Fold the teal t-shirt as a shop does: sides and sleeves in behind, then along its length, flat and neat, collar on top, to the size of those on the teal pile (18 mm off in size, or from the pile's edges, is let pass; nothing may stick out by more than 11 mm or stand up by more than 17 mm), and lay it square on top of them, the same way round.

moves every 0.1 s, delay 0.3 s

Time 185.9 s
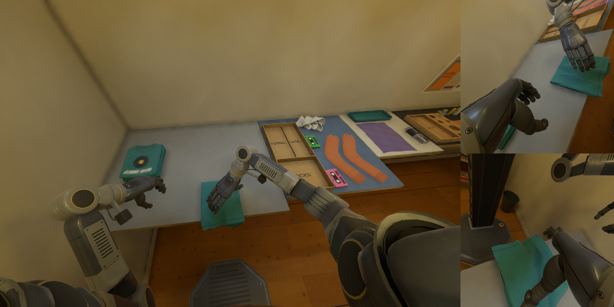C549 R497666326499600499430498429096t516464606i521630606m504631608r487631604l469625583e571617299 L430637315507600505454508412047t515485625i521422625m504422625r487421622l472420609e440637240

Le506500505
hold
Le505500505
hold
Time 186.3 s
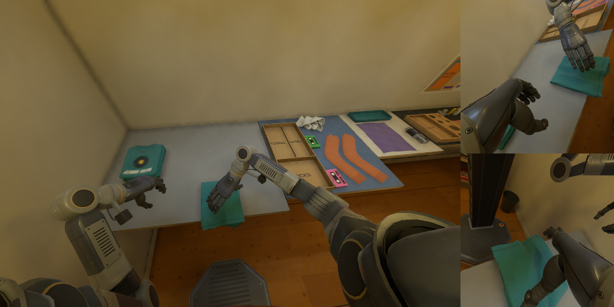C549 R497666326499600499430498429096t516464606i521630606m504631608r487631604l469625583e571617299 L430637315507600505454508412047t515485625i521422625m504422625r487421622l472420609e442637242

Le505500505
hold
Le505499504
Re496503497
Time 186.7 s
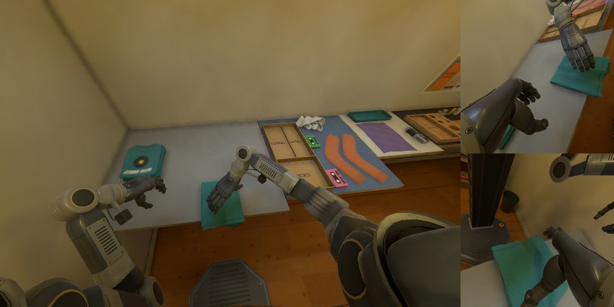C549 R497666326499600499430498429096t516464606i521630606m504631608r487631604l469625583e571617299 L430637315507600505454508412047t515485625i521422625m504422625r487421622l472420609e444637243

Re492508494
R501499498t499503503i500496503m500497503r500497503l501497503e492509493 Lt500502500i500497500m500497500r500497500l500497500
R505495498501503501500t500510509i500488510m500488510r500489510l503490511e503506492 L502501496501499500500t500511500i500489500m500489500r500489500l501491501
R511490497501507502500t500512510i500489510m500488510r500489510e512505487 L505502493503498500500t500519500i500482500m500481500r500483500l501486498
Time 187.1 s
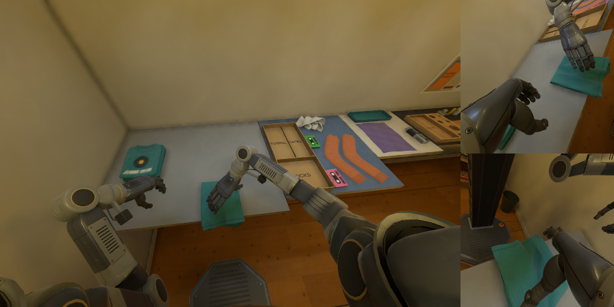C549 R497666326498600499430498429096t516464606i521630606m504631608r487631604l469625583e570619298 L430637315507600505454508412047t515485625i521422625m504422625r487421622l472420609e445637244

R515487496502510502500t500510507i500489508m500488509r500488509l501492508e515506482 L508502492504497500500t500520499i500482500m500481500r500481499l501486496
R516486495502511502500t500507504i500488508m500488508r500486508l500489509 L509502491504497500500l500489495
R516486495502511503500i500488507m500488507r500486507l500489508 L509503491504497500500i500495500
R516487495502511503500t500504502i500488506m500487504r500488504l500490507 L508504491505497500500
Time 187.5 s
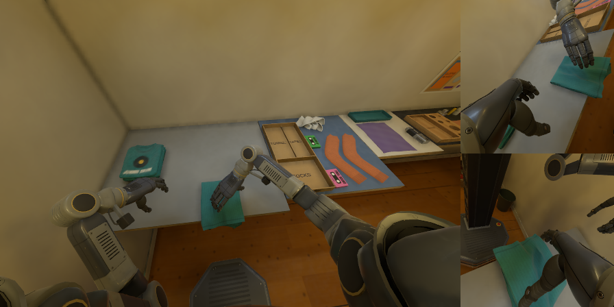C549 R501662326496600501424498435096t515475616i521618617m504618618r487619615l472615594e574622291 L432638313507599509456511411083t515502625i521404626m504404626r487404622l473408608e447637237

R516488494502512503500t500504502i500494503m500494502r500496502 L508505491505496500500m500499500
R517488493502512502500t500507504i500497502m500495501r500497500 L509505490505496500500l499498499
R517488493502513502500t500508504i500498501m500498500r500498500l500498501 L510505490505496500500
R516488493502514503500t500505503i500497501 L510505490506496500500
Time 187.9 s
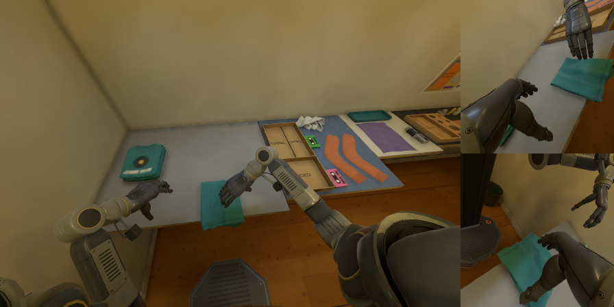C549 R508656324492600506413496450096t515481619i521605624m504603625r487604622l472603603e577626280 L435639310506599516461517409093t515508624i521399626m504399625r487398621l473401605e451636224

R515490492502514503500t500505502 L510506490506496500500
R514492491503514503500t500504501l500501500 L510508490506496500500
R512493491503515503500t500505501i500498500m500499500l501500500 L511508490506496500500
R510494490503515503500t500502501i499500500m499500500 L511508489506495500500
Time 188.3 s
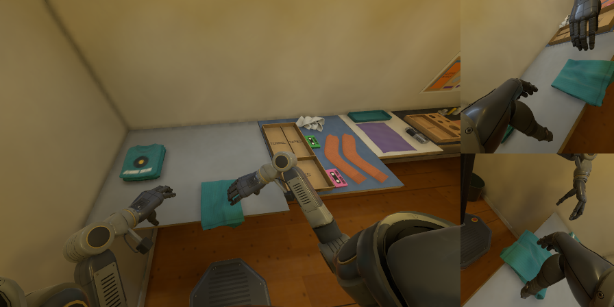C549 R515651321489599511405493469096t515488623i521602626m504601625r488602622l472601604e575632265 L440642306505597524467524409094t515508624i521399626m504399625r487398621l472401605e455630208

R508496491502514504500i500501500m500501500 L510508490506496500500
R506497492502513505500m500501500e413501479 L510508491506496500500
R504499491501513506500e418491485 L510509492505496500500
R504503486498514508500l499501499e438486485 L511510491506495500500
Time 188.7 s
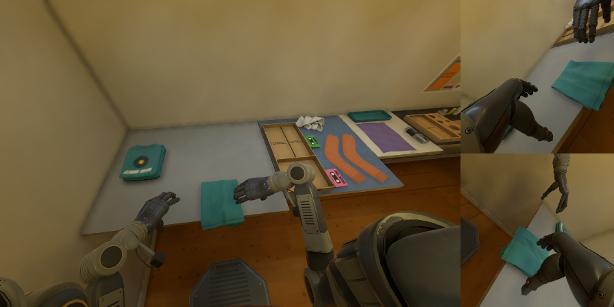C548 R520649318486597518401488491094t515493624i521602626m504601625r488602622l473600605e552637249 L444645303503594533472532409094t515508624i521399626m504399625r487398621l472401605e459620192

R506505484498515510500e455485484 L513510491507495500500
R506507482498515511500e462483484 L514510491507495500500
R506508482498515511500e468482485 L513510491506495500500
R505509483499515510500e474483484 L513511491506495500500
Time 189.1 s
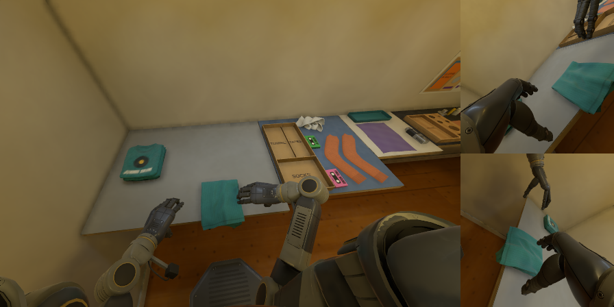C549 R522649313478595522404475513095t515492624i521602626m504602625r488602622l473598605e523632242 L450650299500591541479540411094t515508624i521399626m504399625r487398621l472401605e462608181

R504510483499515510500e479484483 L513512492508496499500
R504510483498516511500e483485483 L512513491509496499500e428496495
R504511484498516511500e486485485 L512515491509495499500e435502507
R504512486499515511500e486486489 L514515491510495499500e453508514
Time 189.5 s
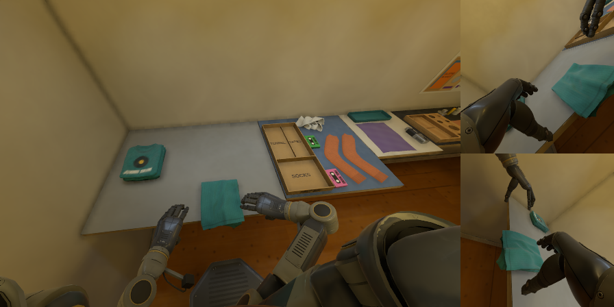C548 R523653306468591527415460535095t515492624i521602626m504602625r488602622l473598606e510624235 L455654296498586550485550414094t515508624i521399626m504399625r487398621l472401605e448601174

R504512488499515511500e488487490 L516516492511495499500e472513516
R504513489499515511500e488488494 L516516492511495498500
R503513490500514511500 L516516492510496498500
R501513493503511512500 L515517493510496499500
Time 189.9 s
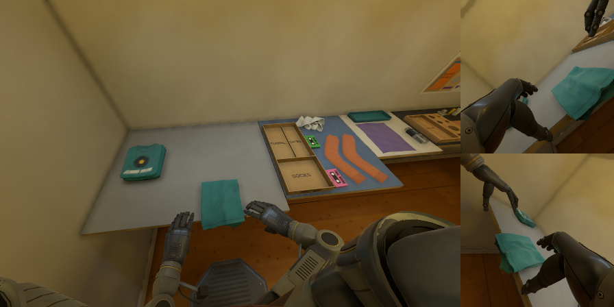C548 R525658300460585534434447554095t515492624i521602626m504602625r488602622l473598606e505618230 L462661293496578562492562422094t515508624i521399626m504399625r487398621l472401605e427604179

R499514494506508512500e502501498 L514517494510496498500
R497515494508506511500e509504490 L513517495509496498500
R496516495508505511500e511505490 L512516495509496499500
R495517495508505511500e511506495 L510516496509496499500
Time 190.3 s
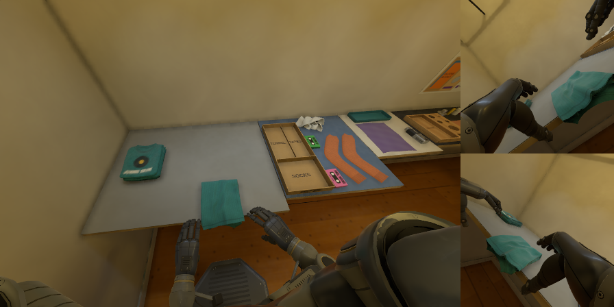C548 R525663297452575545456435561095t515492624i521602626m504602625r488602622l473598606e502616230 L468668290494567574499574433094t515508624i521399626m504399625r487398621l472401605e426612186

R494517495509505511500e511507498 L508515498508496498500
R493517496509504511500e513508497 L506514499508496498500
R494516497508504510500e514509498 L504512499507497499500
R495516497507504510500 L503511500506499501500
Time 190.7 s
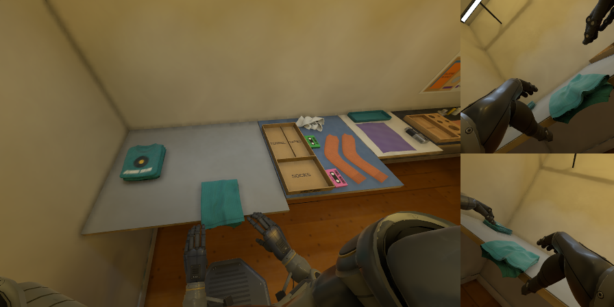C548 R522670295444559559473420554095t515492624i521602626m504602625r488602622l473598606e507618227 L472675288490557582505582444094t515508624i521399626m504399625r487398621l472401605e431620193

R496515498506503508500 L503510501506499502500
R497514500506502505500e514510504 L503509502506499501500
R497513502505501503500e515509501 L502509502505499501500
R497512503504501503500e515509502 L501508502504499501500
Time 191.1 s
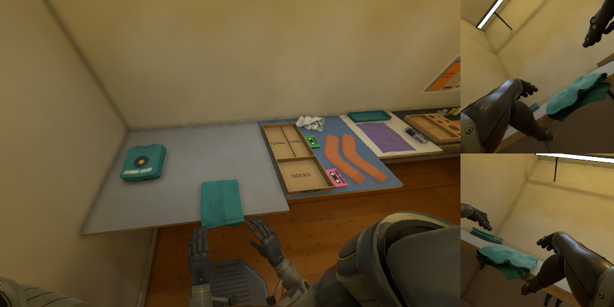C548 R520677294441543568488412546095t515492624i521602626m504602625r488602622l473598606e513623229 L474680288487547587506588453094t515508624i521399626m504399625r487398621l472401605e436626200

R498511504504501503500e514508504 L501507502504499501500
R498510504504501502500 L501507502504499501500
R498508503 L500505503504499501500
R500504501501500501500
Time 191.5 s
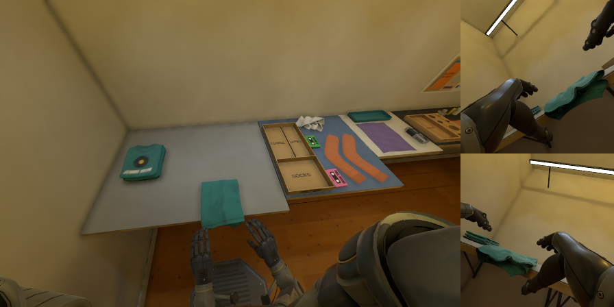C548 R519682296440535572494408539095t515492624i521602626m504602625r488602622l473598606e519627230 L474683289485540590506591460094t515508624i521399626m504399625r487398621l472401605e439629206

hold
R500499500 L500500499
hold
hold
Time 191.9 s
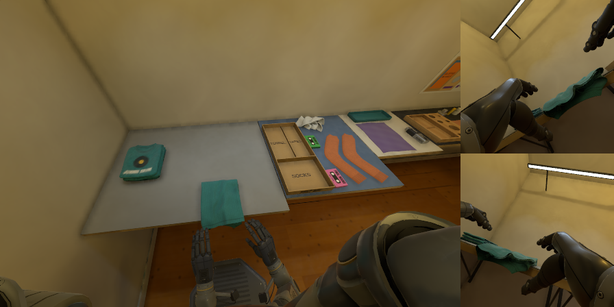C548 R518684297440532573496407537095t515492624i521602626m504602625r488602622l473598606e522629232 L474684290484537592505593463094t515508624i521399626m504399625r487398621l472401605e440631209

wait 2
R500501500
hold
L500500501
hold
L500500500
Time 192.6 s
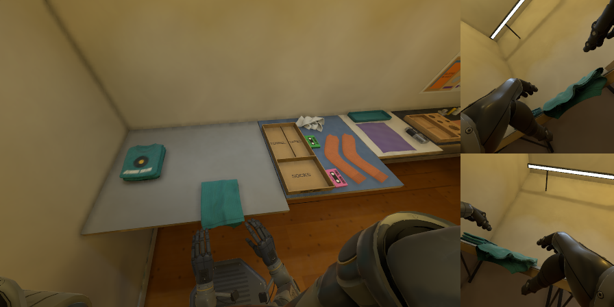C548 R518684297440532573495407537095t515492624i521602626m504602625r488602622l473598606e522629232 L474684290484537591505593463094t515508624i521399626m504399625r487398621l472401605e440631209

R499500501 L500500500
R496502504 L500502504
R493504507 L499504509
R491505510 L498506513
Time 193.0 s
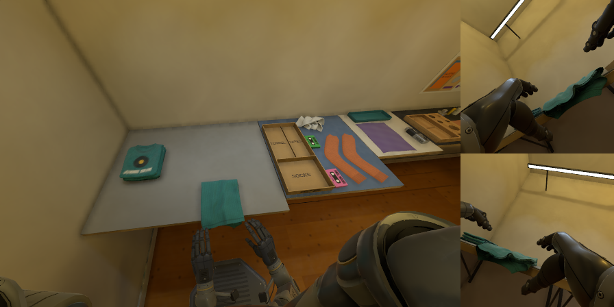C548 R518684297440532573495407537095t515492624i521602626m504602625r488602622l473598606e522629232 L474684290484537591505593463094t515508624i521399626m504399625r487398621l472401605e440631209

R489506512 L498506515
R490505515 L498504516
R491502516 L497502517
R491500516 L497501518
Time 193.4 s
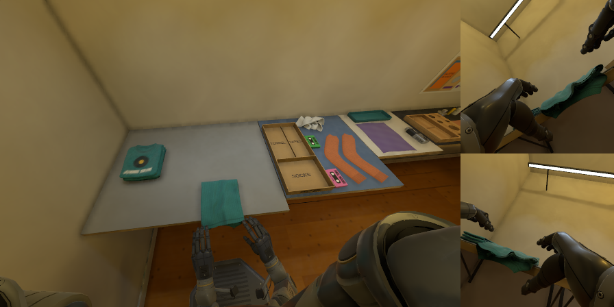C548 R515686301440532573495407537095t515492624i521602626m504602625r488602622l473598606e523630234 L473686295484537592505593463094t515508624i521399626m504399625r487398621l472401605e441633213

R491500516 L498501518
R493500516 L498500517
R494500516 L498500517
R496500515 L498499515
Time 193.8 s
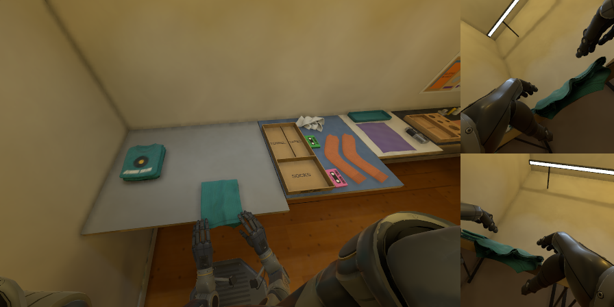C548 R510687308440532573495407537095t515492624i521602626m504602625r488602622l473598606e523630236 L472687303484537592505593463094t515508624i521399626m504399625r487398621l472401605e442634218

R497499512 L499499512
R498499506 L500499507
hold
hold
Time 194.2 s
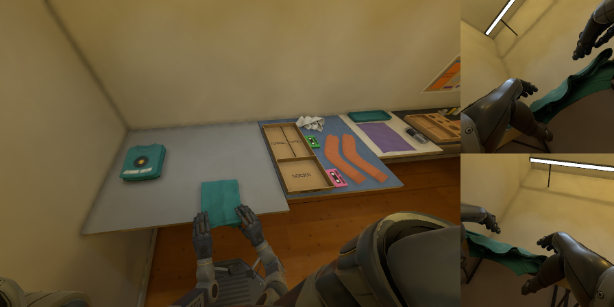C549 R508687315440532573495407537095t515492624i521602626m504602625r488602622l473598606e525631238 L471687310484537591505593463094t515508624i521399626m504399625r487398621l472401605e442635221

hold
L500500499
Rt500504500i500499500m500496500r500496500l500495502 Lt500494501i500503500m500504500r500505500l500504502
Rt500512500i500491500m500488500r500488500l500488503 L500499499t500486501i500511500m500512500r500513500l500511504
R500499499t500512500i500490500m500488500r500488500l500488503 Lt500487500r500513500l500511504
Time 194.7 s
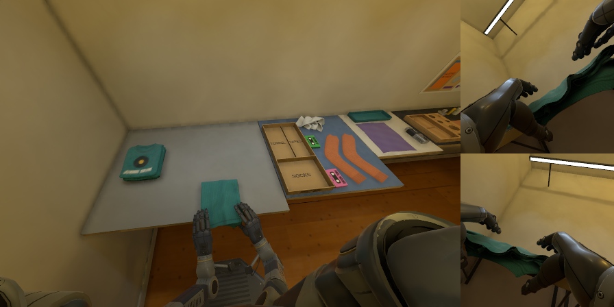C548 R507687316440532573495407537095t515492624i521602626m504602625r488602622l473598606e525631238 L471687311484537591505593463094t515508624i521399626m504399625r487398621l472401605e442635221

R500498498t500511500i500491499m500488500r500488500l499489500 L501499498t500490499i500509499m500512499r500513500l500510502
Rt500511500i500491499m500488500r500488500 L501498498t500491500i500509500m500512500r500513500l500513500
R500498498t500512500i500489500m500488500r500488500l499497498 L500498498t500488500i500510500m500512500r500512500l500511500
Rt500510500i500488500m500488500r500488500l500499499 Lt500489500i500511500m500512500r500512500l500509500
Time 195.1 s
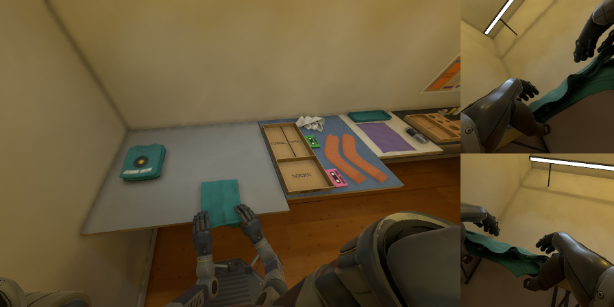C548 R507686316440532573495407537070t515505625i521591626m504589625r488589622l473581611e524631238 L471687311484537591505593463067t515493624i521411626m504412625r487413621l472413609e442635221

R500499498t500510500i500488500m500495500r500495500l500495500 L500499499t500490500i500511500m500505500r500505500
R501499498t500503500i500495500m500495500r500495500 L500498498t500498500i500505500m500505500r500504500
R501498499t500503500i500495500m500496500 L501498498t500497500i500505500m500504500
R500498499t500511498i500495499m500496499r500494500l500496500 Lt500496499i500504499m500501500r500505500l500504500
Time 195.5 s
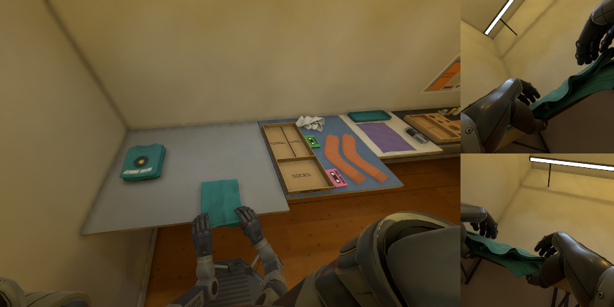C548 R507686315440532573495407537043t515518625i521576625m504575625r488575622l473576609e524631237 L471686310484537591505593463041t515481624i521424626m504426625r487427621l472426610e442635220

R500498498t501523495i500489498m500494499r500495500l500496500 L500499498t501484497i500510498m500503499r500505500l500505500
Rt502529492i500488497m500493498r500495500l500496500 L500498498t502477494i500513497m500506498r500505500l500505500
R501497498t502525494i500492499m500495499r500496500l500497500 Lt501485496i500509498
R501495497t502520496i500498500r500496500l500496500 L501498498t500496499i500503500m500504500r500504500l500504500
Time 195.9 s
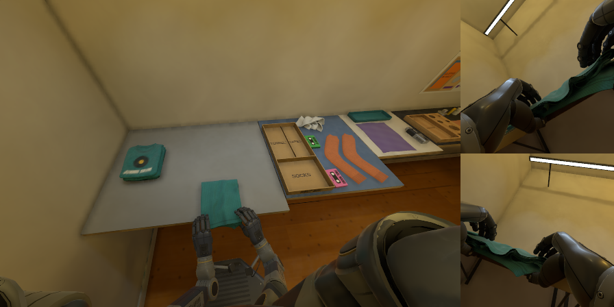C549 R507686315440532573495407537036t514518625i521568624m504570625r488569622l472571609e523631237 L471686310484537591505593463029t515474624i521432625m504429625r487432621l472430610e442635219

Rt502517497i500502501m500499501r500496500l500496500 L500498498t500503502i500500501m500501501r500504500l500504500
R502495497t502515498i500503501r500496500 L500498498t500505502i500499501
R502495496t502513498i500503501m500500501l500498500 L500498497t500505502r500503500l500503500
Rt501511498r500498500l500498500 Lm500501500r500503500l500503500
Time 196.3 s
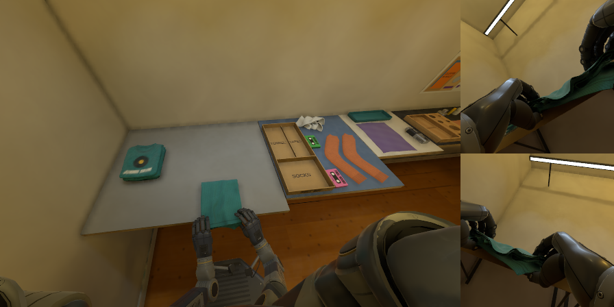C549 R507686314440532573495407537030t514518625i521562624m504565624r488565622l472566609e523630236 L471685309484537591505593463011t516463621i521438624m504434624r487437621l472435610e442634217

R500499499t499502500r500498500l500498500 L500499498t500503501
R500499499t500499500 Lt500503501
Rt500498501i500501501 L501499499m500500501
R500499498r500499500l500499500 L501498498
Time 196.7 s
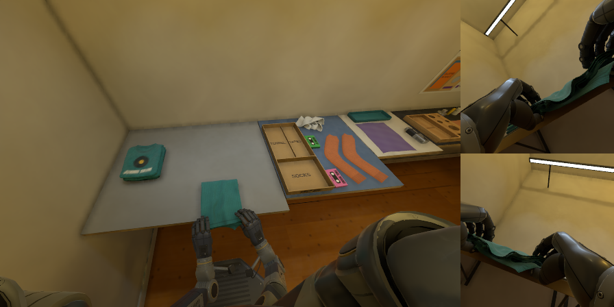C548 R508684314440532573495407537020t515530623i521564624m504565625r488562622l472564609e522630236 L471685309484537592505593463016t516468623i521438625m504435624r487440621l472438610e442634217

hold
R500498498i500499500m500499500r500499500l500498500 Li500500501m500501500r500501500l500501500
Rr500499500 L500499499
hold
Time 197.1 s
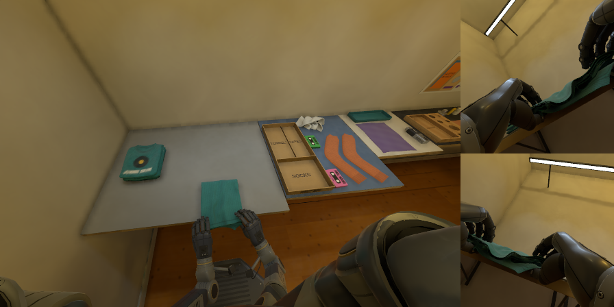C548 R508684313440532573495407537022t515528624i521566625m504565625r488560622l472562609e522630235 L471684308484537591505593463018t516470624i521438625m504435625r487441621l472439610e442634216

Rm500499500r500499500 Lm500501500r500501500
Li500501500l501501500
Rt500502500i500499500m500499500 Lt500498500
R501499500498500499500t500507499i500496499m500498500 L501499499498500500500t500493499i500504499m500502500
R500499500496500499500t500508498i500496499m500498500r500499500 L500498500495500500500t501487497i500507498m500504499r500501500
R500498499495500499500i500496499m500498499l501499500 L500498500495500499500t501484495i499509497m500505498l500501500
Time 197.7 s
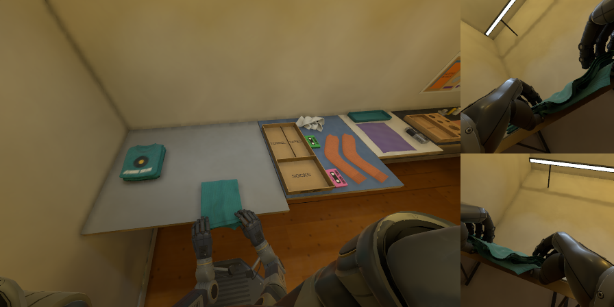C548 R508684313440532573495407537021t515528624i521565625m504563625r488559622l472561609e521629235 L471684308484537591505593463018t516470624i521438626m504436625r487442621l472440610e442634216

R500498499495500499500t500504499m500498500r500498500l501498500 L500498499495500499500i499508498m500505499r500502500l500502500
R500498499495500500500 L500498499495500500500m500504499e495496491
R501498499495501500500l500499500 L500498499495501500500t501490497r500502500
R501498500495501499500t500502500i500498500m500498500r500499500l500499500 L500498500495500499500i500509497m500504498r500502500l500502500
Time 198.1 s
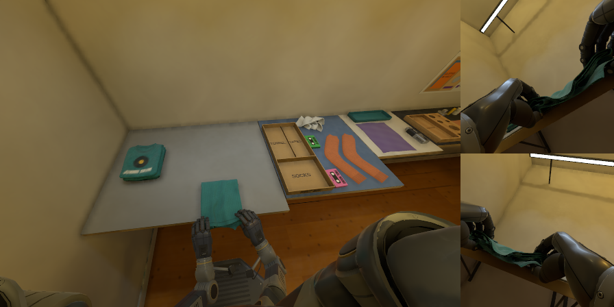C548 R508683313440537571494410542011t515535623i521560624m504561624r488558622l472560609e518627233 L472684308485543589506590457005t516461622i521442625m504439625r487443621l473441610e442632211

R500498500495500499500 L500498499495500499500t501489496
Rt500502500i500498500r500498499l500499500
R500500499t500503499i500498499m500498499l500498500 Lt501488496m501504499r500501500
Ri500497499r500498500
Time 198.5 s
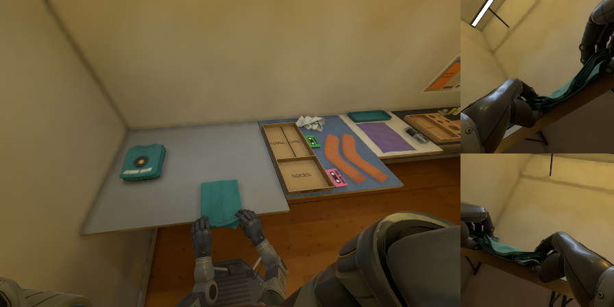C548 R508683313441543568493413549008t516536623i521559624m504559625r488557622l473559609e515625230 L472683308485550585507587450004t516461623i521442625m504441625r487446621l473443610e440630208

Rt500503499r500498500
Ri500498500 Li499510497m500505499l500501500
Lr500501500
Lm500505498
